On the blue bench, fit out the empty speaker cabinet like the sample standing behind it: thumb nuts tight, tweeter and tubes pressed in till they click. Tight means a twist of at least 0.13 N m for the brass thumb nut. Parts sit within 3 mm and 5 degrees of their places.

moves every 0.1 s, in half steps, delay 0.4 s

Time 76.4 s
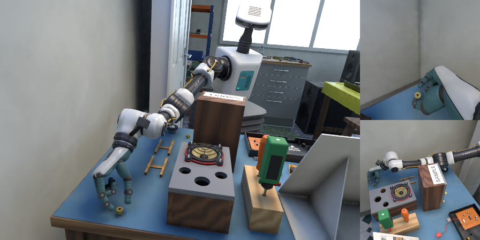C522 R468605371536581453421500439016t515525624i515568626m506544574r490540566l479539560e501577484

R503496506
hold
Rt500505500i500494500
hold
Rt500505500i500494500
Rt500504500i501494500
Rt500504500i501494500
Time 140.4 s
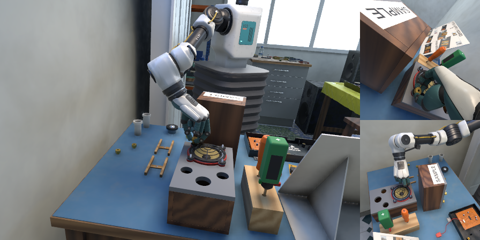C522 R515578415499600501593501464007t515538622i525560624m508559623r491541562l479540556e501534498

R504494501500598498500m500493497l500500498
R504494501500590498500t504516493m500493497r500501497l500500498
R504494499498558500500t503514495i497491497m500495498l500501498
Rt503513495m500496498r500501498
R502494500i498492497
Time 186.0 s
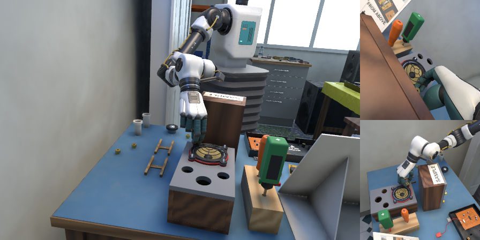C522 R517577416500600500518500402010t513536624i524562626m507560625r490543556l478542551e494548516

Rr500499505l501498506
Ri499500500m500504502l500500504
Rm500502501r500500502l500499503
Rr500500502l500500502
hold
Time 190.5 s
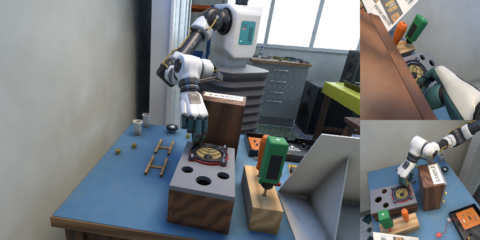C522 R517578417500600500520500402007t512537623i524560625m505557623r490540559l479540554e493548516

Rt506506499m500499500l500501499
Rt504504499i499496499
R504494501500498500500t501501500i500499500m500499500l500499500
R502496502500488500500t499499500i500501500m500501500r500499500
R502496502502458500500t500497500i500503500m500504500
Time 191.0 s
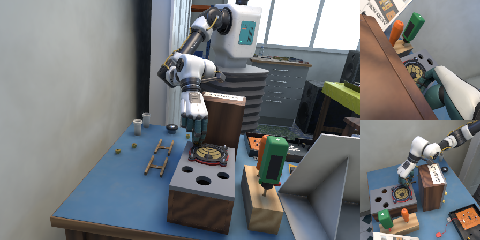C522 R517578417500600500518500402009t513536624i524561625m506558624r490541557l478541551e495549517

R502496502502426502500i500503500
R500496500500406500500
R498496500500404500500
R498496498500404500500
R500494500500408500500t501498500m500501500r500499502l501499502
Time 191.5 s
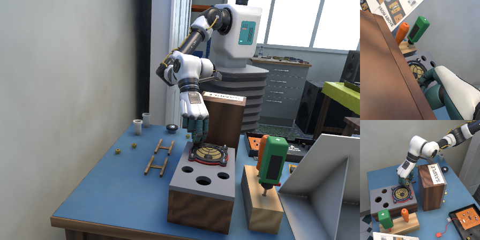C522 R518578417500600500534500406013t513533624i524563626m505560624r490541557l478540551e493547516

R502496500500408500500r500501505l501499505
R502496502500422498500m501502501r500500505l501499504
R505494503500452498500r500500503
Rr500500502l500500502
R499496506r500500502
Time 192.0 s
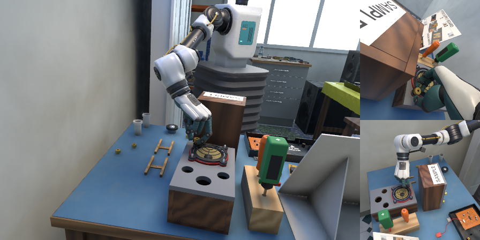C522 R517578416499600500590501457017t514531624i524564626m506562624r490540558l478540552e496538505

hold
Rr500500502l500500502
Rr500500502
Rt501501500i500497499m500499499r500500503l501500502
R503496504500502500500t502515496i499491497m499492497r499500500l501500500
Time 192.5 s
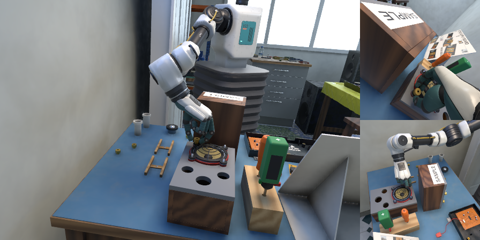C522 R517578416500600500599500484019t514530624i524565626m507564625r491541563l478539557e505532495

R501496504500516502500t504531487i497483494m499485493r499500497l501501498
R499496504498546502500t506542476i496477490m499479489r500500497l501500497
R499496504498574500500t505535481i497481492m499485492r500500497
R501494504498590500500t504527487i497483494m501489495r500500497l500500498
R507494503498594498500t505526487i496480492m503499501l500500498
R509496502498596500500t505522489i495483494m501506505r500500497l500500498
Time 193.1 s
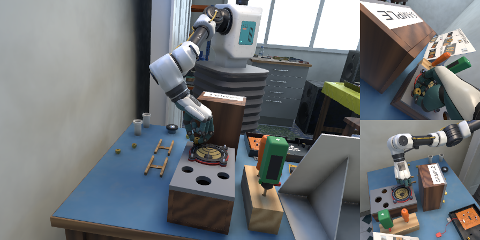C522 R517578416500600501598500480009t515536623i524561624m506559623r490541564l479539558e504533496

R510496500498600498500t503519491i495484494m501510506r500501497l500501498
R510496500500600498500t502511496i496488496m501514508l500501498
R508496498498574498500t501506498i496490497m501517508r500501497l500501498
R506496497500540500500t501501500i497491497m501518508l500501498
R504498497t500498501i497492498m501516507r500501498
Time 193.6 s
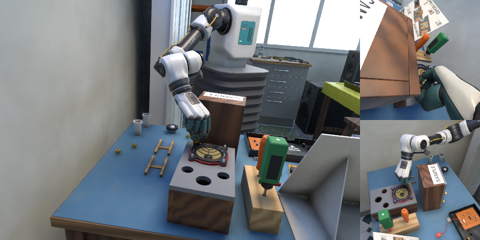C522 R516578417499600500563501423000t515540622i526562625m505546618r490540560l479539554e490542512

Rt501497501i498493498
Ri498494498r500501501l500500501
Rt500499500i499496499m501509504r500500501
R504500497500496502500t499501500i500499500m500502501l500500501
R504500497500484502500t499500500i500501500m500501500r500499499l500500499
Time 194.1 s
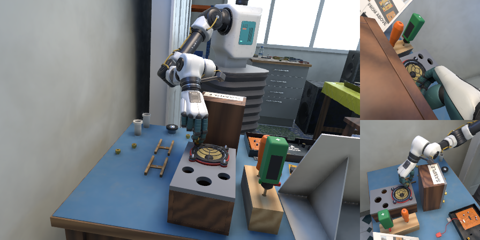C522 R517577417500600500518500402003t515539622i525564626m505548619r490542557l478541551e494549517

R504500499500452500500t500498500i500503500m500504501r500500499
R502498500502424500500
R500498500502404500500t500498500m500505502
R502498500500402500500i500499500m500506503
R502498500500402500500m500507503
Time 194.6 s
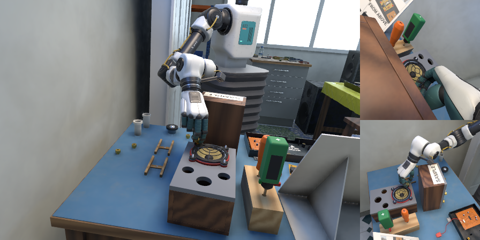C522 R517577417500600500521500402005t515537623i525565626m505548619r490542557l478541552e495548516

R504498499500408500500m500507504
R504498499500410500500m500508504
R507498503500426498500
R507498505502456500500m500508505
R505498507m501508505
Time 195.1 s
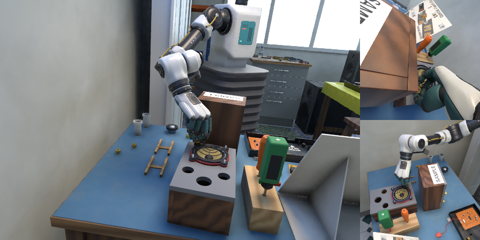C522 R517578416499600500579501439008t515535623i525567626m505549618r490542556l478541551e493540508

R504498509502496502500m501509505
hold
Rm501509504
R504500509
hold
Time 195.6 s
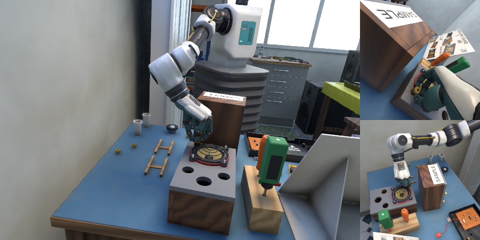C522 R517577415500600499599500483009t515534623i525567626m505550619r490542556l478541551e505532495

hold
Rm500508504
hold
R504502509502502500500i499495498m501511506r500498510l501498509
R506502511502504500500t502512497i498489497m501504504r500499508l501498507
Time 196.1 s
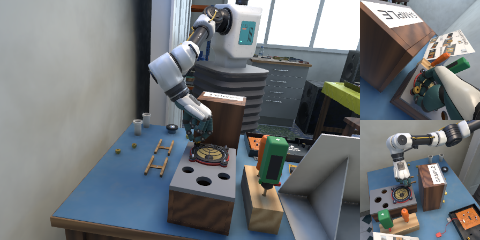C522 R517577415500600499599500484010t515534623i525567626m506552620r490542556l478541551e505532495

R504504509502520502500t503525490i497483494m500497500r500500504l501499504
R502506512502550502500t505535481i496478491m500491496r500500497l501501498
R500506512502576502500t504528486i497483493m500494497r500500497
R502506512502590500500t504522490i497484495m500495498r500500497l501501498
R504506511502596500500t503516492i497485495r499500497l500500498
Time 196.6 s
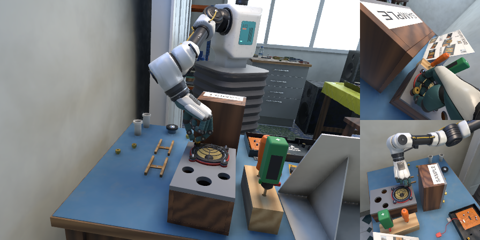C522 R517577415501600499599499483008t515536623i524565625m505552620r491540563l479539557e505532495

R506508511502600500500t503514494i497485496m500496499l500500498
R506508509502602498500t502509497i498487496m500497500r500501497l500500498
R505506507500600498500t501504499i499490497m500500501r500501498l500501498
R505506507500574498500t501500501i499492498m500502502r500501498
R505508505500540500500t501498501i499494498m500504502r500501499
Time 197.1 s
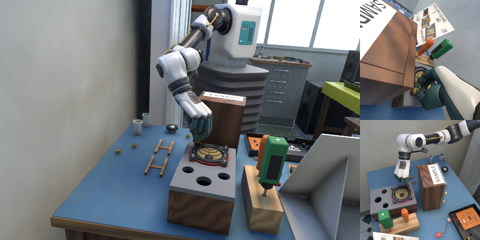C522 R517577416499600499575500433000t515544620i524563625m506552621r490541560l479540554e492540509

R505508505t501496502i499495499r500502499l500501499
Rt501495502i499496499m501505503r500501501l500500501
Rt501494502r500500502
Rt501496501i499497499m500503501r500499501
Rt500499500i500499500m500501500r500500499l500500499
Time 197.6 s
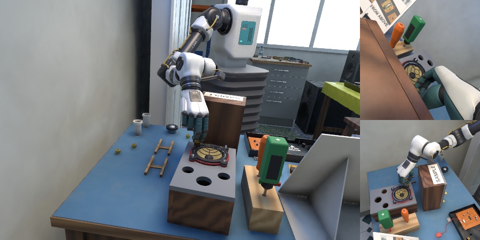C522 R518576416500600499519499402000t514544621i524562626m505552622r490541557l478541552e495548516

Rt500498500i500502500m500502500
Rt500496501i500504500m500504501
Rt500491502i500506500m500509502r500500501l500500501
Rt500485503i499504499m500513503l500500503
Rt501480505i499500500m501515504r500498506l501499503
R503506504t502477505i499498499m501512503r500500504l501497504
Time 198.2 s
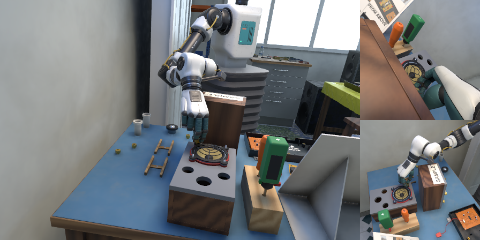C522 R518576416499600499518499402000t514544620i525564626m505553621r490542557l478541552e495549516

Rt502483503i500498500m501503501r500499503l501498503
Rt501498500m500498500r500500502l501499503
Rt500505499
R500498502500500500500r500500502l500500502
Rr499500502
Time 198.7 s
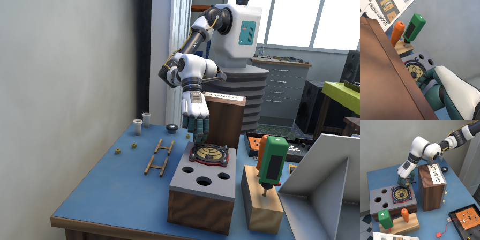C522 R518578417500600500518500402029t515524625i523566625m506569625r490541561l479539556e495549516

hold
Ri500501500r500500502l500500501
R502496500
R506496497
Ri500502500r500499501
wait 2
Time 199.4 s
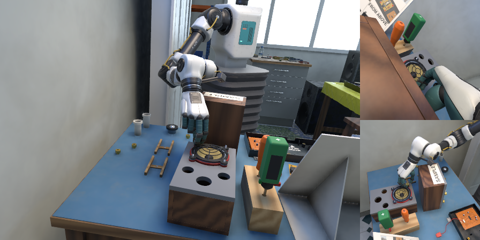C522 R518578417500600500518500402024t515527624i524566625m506566625r490541565l478539559e495549517

R500498502500464500500t500502500i500500501m500498500
R500498500500428500500t500507499i500498500m500496499r500500499
R498498500500404500500t501520494i499492498m500490496r500500497l501501498
R500496500500402500500t503532487i498485494m499485493
R500494500500402500500t502523491i498488496m499489496r500500497l501501497
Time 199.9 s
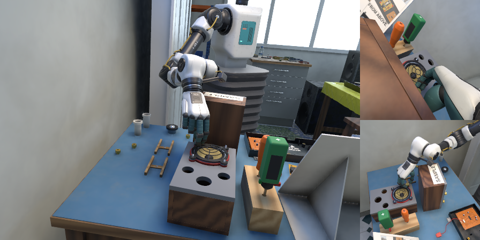C522 R518578416500600500518500402024t515527624i524565625m506566625r490540566l478539559e496549516

R502494498500406500500t498491503i501504502m500506503r500500502l500500502
R502492498500410500500t497489503i501505502m501508504r500500502l500500502
R502494500500418500500t497488503m501509504
R505496503500448500500t498494501m501505501r500500501l500500501
Rt500500499i500499500
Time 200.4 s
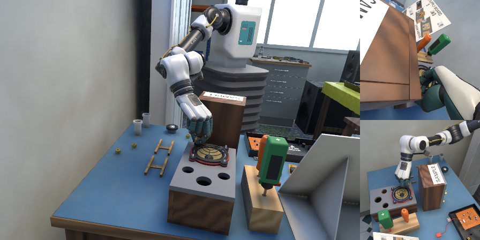C522 R518578416499600500577501436008t517537622i523561624m505559622r490540563l479540557e494540508

Rt500503499m501505501
hold
Ri500497499
Rt500504501i500495500m500497501
R502498502500502500500t500504500m500496500
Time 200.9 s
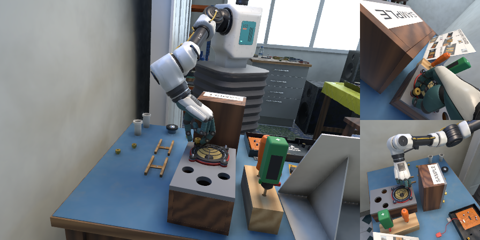C522 R518578415500600500599500483024t514526625i524566626m506564625r490540566l479539559e506532495

R500498502500524500500t500505500m500496500
R499498504500554500500t501504498i499498499m499499499
R497496507500578500500t501511496i499495497m499497498r500501498l500500498
R499496506500590500500t502517494i498491496m499494497r500500497
R503494506498594500500t503521492i498488495m500492496l501500497
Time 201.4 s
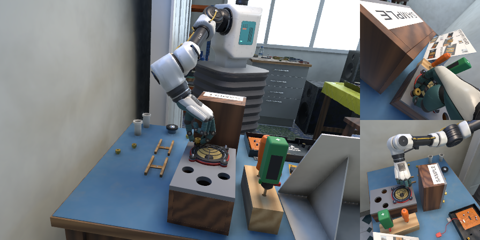C522 R518578415500600500599500483016t515531625i524561626m507563625r490540566l479539560e506533495

R505494503498598500500t505520492i497486495m500492497r500500497
R507494503498596498500t505519493r500500497l501501498
R507494503498572498500t506520492i497485495m500493497r500500497l500500498
R504494501498538498500t507522491i497485495m500493497r500500497l500500498
R504494501500512500500t508521491r500500497l500500498
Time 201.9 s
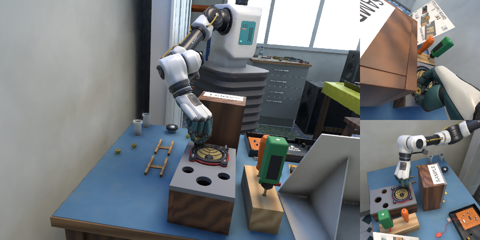C522 R518578416499600501572501431008t513537623i524561625m506558623r490540564l479539557e493541509

Rt508519493i498488496m499494497l500501498
Rt508515495i499490497m499496498r500501498l500501498
R504494501500504500500t508511497i499492497m500498499l500501498
R504494501500518500500t507508498i498493498m501500500r499501498
R504494501500528500500t506507498i498495498m501501500r499501499
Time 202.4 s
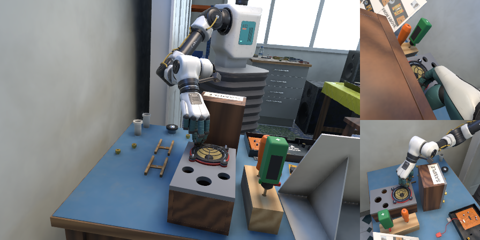C522 R518578416500600499531499405007t512537623i523560625m506557623r491540559l479540554e493547516

R504494501500522500500t506506498m500501500l500501499
Rt506506498r500502499
Rt504507498i499494498m500498499
Rt502512496i499492497m500496498
Rt502515495i498491497m500494498
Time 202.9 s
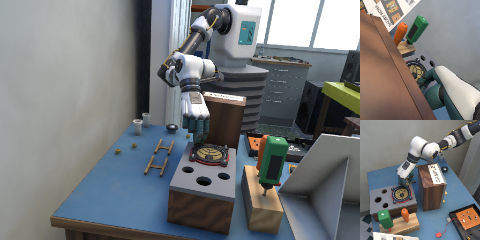C522 R518578416500600499522499402009t513535624i524560625m506559624r490541557l478541552e495549516

R502496502500498500500t501507498i499496499m500498499
R502496502500496500500t500499500i500501500m500501500
R502496502502470500500t500497500i500503500m500504500
R500496502502436500500m500503500
R498496500500410500500
R498496500500402500500
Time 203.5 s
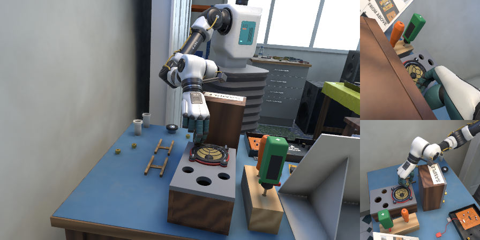C522 R518578416500600500519500402009t516535624i524559625m506558624r490543556l478542551e496549516

R498496500500402500500m500499500
R500496502500406500500
R502496502500410500500
R502496502500418500500
R503496504500442500500
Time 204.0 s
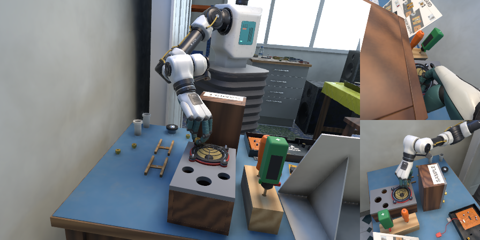C522 R518578416499600500564501423015t516532624i524562625m506562624r490543556l478542551e492542511

hold
hold
hold
hold
R500496502500500500500
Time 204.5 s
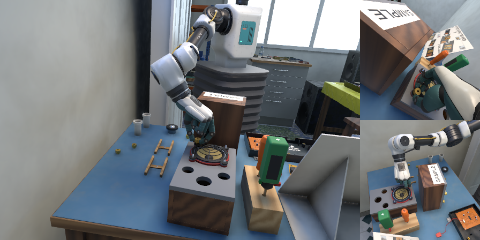C522 R518578415500600500598500481015t516532624i524562625m506561624r490543556l478542551e505533495

R502496502t499502501i500501500m500503502r500497510l501497509
R503494504500502500500t500508498i499496499m500498500r500498509l501497508
R501494504500508500500t502524491i498487496m500490496r500499506l501498505
R499496504498532500500t503532485i497482494m499485493r500501498l500501498
R501496504498560500500t504528487i498484494m499488494l501500497
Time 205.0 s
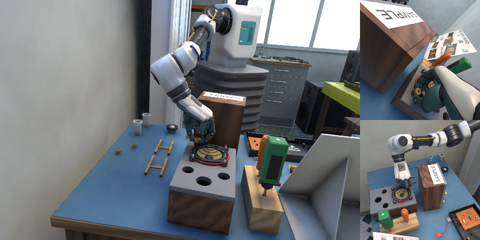C522 R518578415500600500599500484015t516532624i524563625m506561624r490543556l478542551e506532494

R503494507498582500500i497483494m500491497l501500497
R505494505500592500500t505524490m500494498r500500497l501501498
R505496505500596498500t506522491i497485495l500500498
R507496505500596498500t505518493i498487496m500497499r500500497l500500498
R507496505498592500500t505513496i499491497m501501500r500501497l500500498
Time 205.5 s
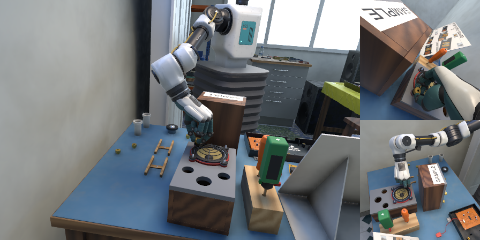C522 R518578415499600500594501465006t514538623i524561625m505555622r490541562l479540556e500536500

R507496503500564500500t505507498i499493498m501502501
Rt506505499i499495498m501502501l500501499
Rt507503500i499496499m500501501r499501499l500501499
R502496500t506502500m500501501r499501500l500501500
Ri499497499m500502500r500500501
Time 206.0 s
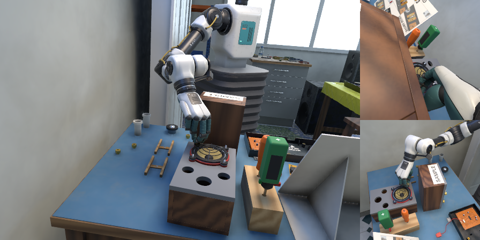C522 R518578416500600500544500410007t512537623i524561625m505556623r490541558l479540553e492545514

R500496500500508500500t501502499i499498499r500500502l500500502
R500496502500524500500r500499502
R500496502498528500500r500499502l500499502
Rt501505498i499497499m500498499r500500501
R500496502500506502500t501508498i499496499m500496499r500501499l501500500
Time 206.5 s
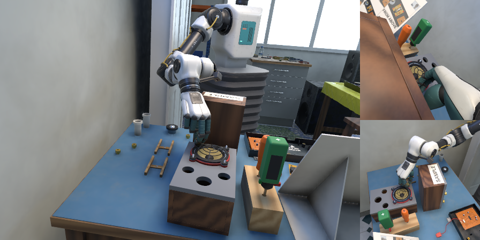C522 R519578416500600500532500405010t517534624i524560625m506559625r490542557l478541552e494547515

Rt501512496i499494498m500495498r500501498l501501498
Rt502516494i498491497m500493497
Rt502511496i499494498m500495498
Rt501503499i499498499m500499499r500500501l500500501
R500496502500498500500t500498500i500502500m500501500
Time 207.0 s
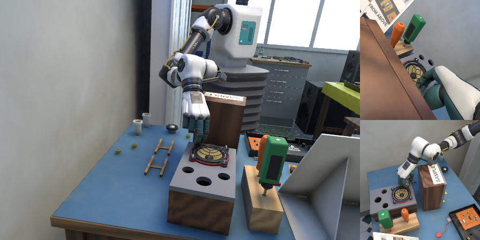C522 R519578416500600500519500402010t516535624i524560625m506560624r490542559l478540554e496549516

Rt500496500i500504500m500504500
R500496502500492500500l500499501
R500496502500462500500
R500498502500426500500r500499501l500499501
R498496500500406500500t500498501m500501501r500500502l500500502
R500496500500402498500i500501500r500501503l500500502
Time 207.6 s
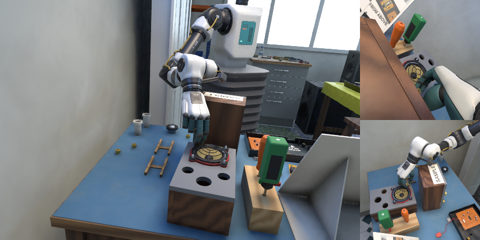C522 R518578416500600500519500402014t516533623i524562625m506562624r490542559l478541553e496549516

R500494500500402498500t499498501r500501504
R502494500500404500500r500500502l500500502
R502494502500414500500r500500502
R505496503500444498500r500499501
R503496504l501500502
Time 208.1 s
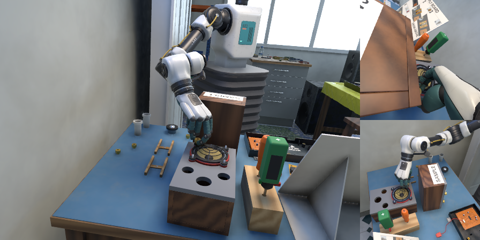C522 R518578416499600501573501432019t516530624i524564625m506564625r490542561l478540556e493542510

Rr500499501
Rm500502501
Rr500499501l500499501
hold
Rt500505500i500496500m500495500r500499502
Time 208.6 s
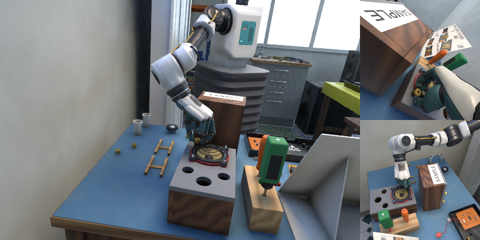C522 R518578415500600500596500473020t515529625i524564625m506563625r490542564l478540558e503535498

R503500504498502502500
R501502504498514502500
R499500504500546502500t500505499m500498499
R499500504500578500500t502515495i499495499m500495498r500500497l501500498
R501498506500594500500t503521492i498492497m500492496
R503498506498598498500t502517494l501501497
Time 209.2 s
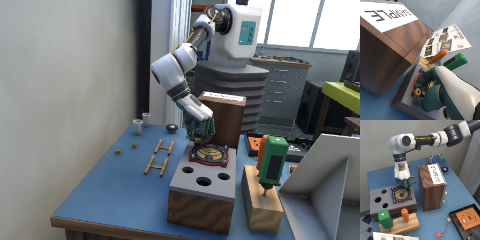C522 R518578415500600500596500473014t515532625i524562625m506561625r490540566l478539559e503535498

R505496503498588498500t504514495i498492497r500500497l501500497
R505496503498554498500t504513496
R502496502500524500500i499493498m499492497r500500497l500500498
R502496502500504500500t506512496i499494498r500500497l500500498
Rt506511497i499495499m500493498l500500498
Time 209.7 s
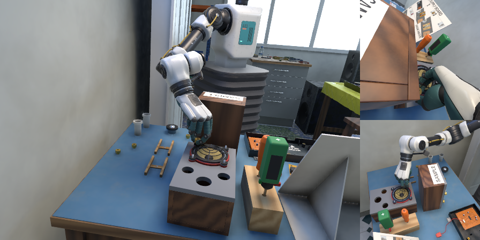C522 R518578416499600501566501425008t513537623i524560625m506560625r490540564l479539557e493542511

Rt507509497i499497499m500495498r500500497l500501498
R500496502500512500500m500496498l500501498
R502496502500526500500t506507498i499498499m500496498r499501498
R503496504500528500500t506506498i499497499l500501499
Rt506508498i499496499m500495498
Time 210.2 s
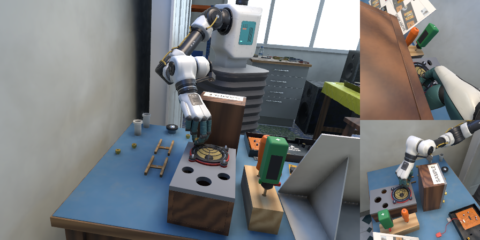C522 R518578416500600500546500411008t512536624i524559625m506559625r491540560l479539554e492545514

Rt506511497i499495499m499494498r500501499l500501499
Rt506513496i498494498m499492497
Rt506512496r500502499
Rt504508498i499496499m500495498r500501500
R500496502500498500500t501502500i500499500m500499500r500499500
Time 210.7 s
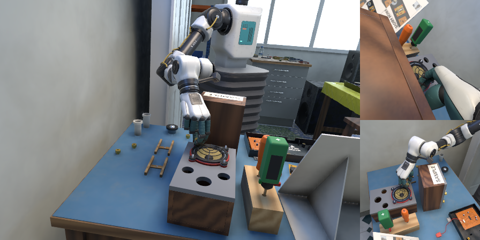C522 R518578416500600500534500406010t514535624i524560625m506560625r490541557l478541552e493547515

R500496502500486500500t500498500i501502500m500502500
R500498502500456502500t500497500i500503500m500504500
R500498502500426502500i500503500
R500496500500408500500
R498496498500404500500t500498500r500500501l500499501
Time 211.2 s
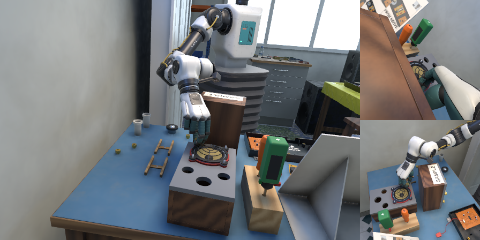C522 R518578416500600500534500406010t513535624i524560625m506560625r490542556l478541551e493547515

R500496500500406500500
R504496501500412500500i500499500
R505496503500426498500m501503501
R505496503500454500500
Rm501504502
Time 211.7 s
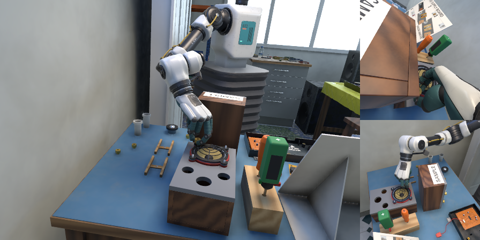C522 R517578416499600500579501439016t513532624i524564625m506562624r490541557l478541551e494540507

hold
R501498504500500500500m500504502
Rm500504502
hold
Rt502502500i500497500m500500501r500500507l501499507
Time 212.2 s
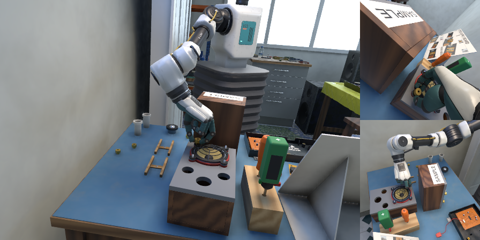C522 R518578415500600500599500484016t513531624i524563625m506562624r490541557l478540552e506532495

R503498504500502500500t503508498i499496499m500498499r500500508
R501500504500506500500t504523492i498488496m499490496r500500505l501499504
R498500502500530502500t505535483i497482493m499483492r500501498l500501498
R500498502500558502500t504528488i498486495m499487495r500500497l501500497
R503496506498580500500m500489495r500500497
